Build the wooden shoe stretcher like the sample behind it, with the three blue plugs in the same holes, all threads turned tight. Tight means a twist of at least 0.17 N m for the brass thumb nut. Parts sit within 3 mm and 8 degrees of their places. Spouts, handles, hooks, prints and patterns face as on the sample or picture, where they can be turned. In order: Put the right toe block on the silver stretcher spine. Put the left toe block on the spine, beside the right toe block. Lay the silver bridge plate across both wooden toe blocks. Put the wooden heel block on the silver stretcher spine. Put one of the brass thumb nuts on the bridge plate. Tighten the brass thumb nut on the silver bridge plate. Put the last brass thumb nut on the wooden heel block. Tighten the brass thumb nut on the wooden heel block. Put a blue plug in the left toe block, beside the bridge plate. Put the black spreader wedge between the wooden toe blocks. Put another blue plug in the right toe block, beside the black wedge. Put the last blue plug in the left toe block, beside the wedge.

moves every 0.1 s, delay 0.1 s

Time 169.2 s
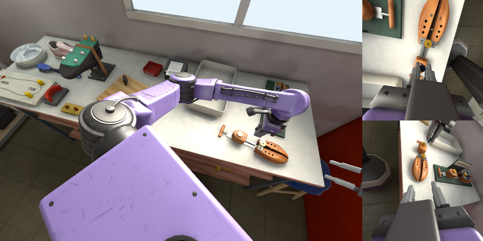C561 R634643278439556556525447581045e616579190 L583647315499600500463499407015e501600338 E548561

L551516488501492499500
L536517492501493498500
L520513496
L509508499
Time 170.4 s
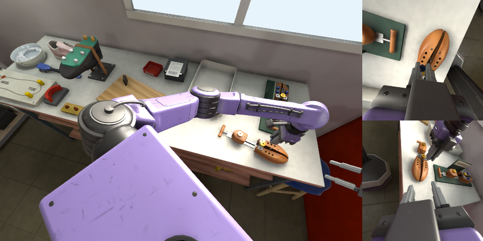C561 R634643278439556556525447581045e616579190 L601657311500600500473500404015e518598322 E548561

L500512500
L500508500
L500507500
L500508500
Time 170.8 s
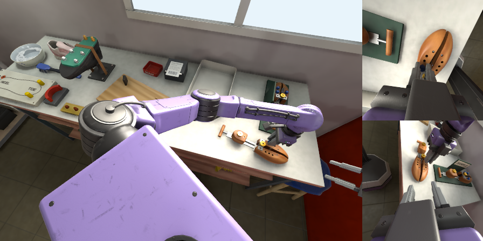C561 R634643278439556556525447581045e616579190 L601662312499600500473500404015e518600320 E548561

hold
hold
hold
hold
L500510500
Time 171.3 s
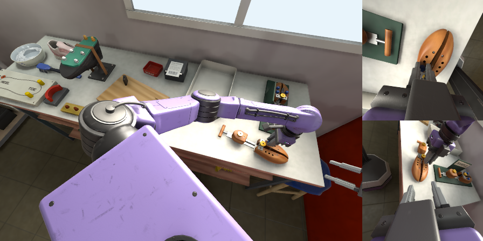C561 R634643278439556556525446581045e617579190 L601663312499600500473500404015e518601319 E548561

L500516500
L500518500
hold
L500507500
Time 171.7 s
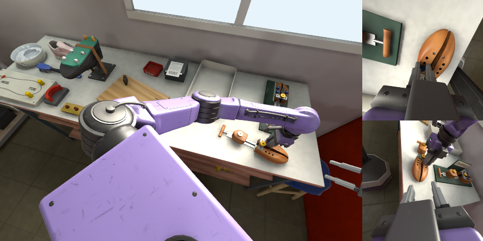C561 R635643278439556556525446581045e617579191 L602665312500600500473500404015e519601319 E548561

L500503500
L500502500500500500500
L500501500
hold
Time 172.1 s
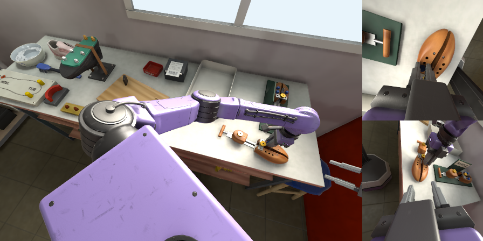C561 R634643278439556556525447581045e616579190 L601665311500600500474500404015e518601319 E548561

hold
hold
L500501500500500500510
L500501500500500500506
L500499501
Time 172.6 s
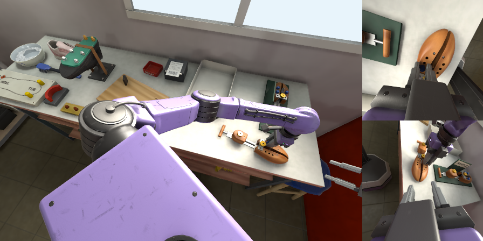C561 R634643278439556556525447581045e616579190 L601665311500600500473500404025e518601319 E548561

L500490501
L498481502500501500500e497498506
L486473508500503500500e486500520
L470471515499505500500e472504534
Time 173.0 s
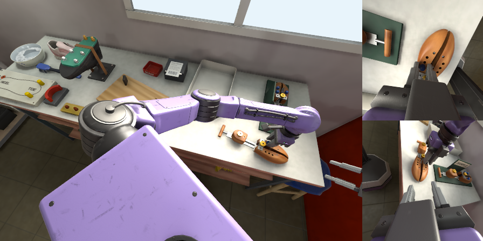C561 R634643278439556556525447581045e616579190 L601663312500600500473500404021e518600320 E548561

L453474524500508500500e457505545
L441479530500511500500e446506548
L435484533500513500500e440505546
L432487534500514501500e436503541
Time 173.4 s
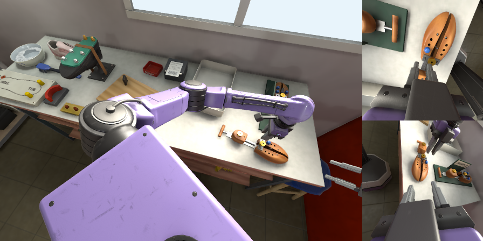C561 R634643278439556556525447581045e616579190 L589654318500600500466500406021e506602332 E548561

L431490534499514501500e434500536
L431492534500514501506e433498530
L431494535500514501500e431495525
L430494535500514501500e431492520
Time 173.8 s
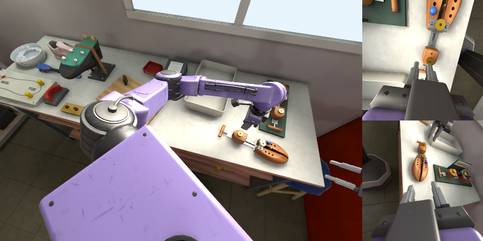C561 R634643278439556556525447581045e616579190 L568650328501600500453500412027e486603345 E548561

L430495535500514501500e430489515
L430496534499514501500e429486510
L431496535500514501500e429482505
L431496535500514501500
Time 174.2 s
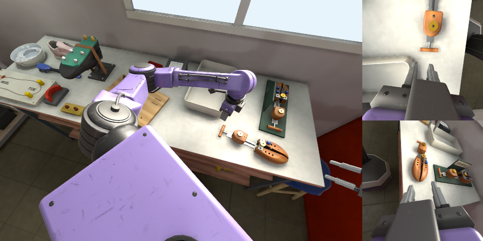C561 R634643278439556556525447581045e616579190 L547649339501600500440501420027e463600350 E548561

L431497535500514501500
L431497535500514501500
L431497535500513501500
L431497535500513501500
